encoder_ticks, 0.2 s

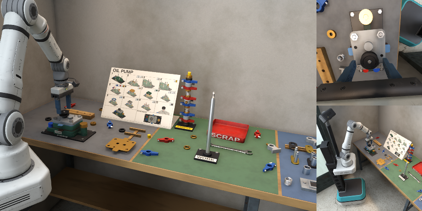R joints -44 25 113 1 42 -76, 405 331 929, 0 1 -100, -87 -49 0, 66. Torso joints 483. Base. Camera -112 -967 1459, 62 70 -35, 76 -65 3
1552,2328,3336,2055,2528,1178,66,483,0,0,2048

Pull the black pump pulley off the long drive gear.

1552,2347,3345,2056,2499,1178,66,483,0,0,2048
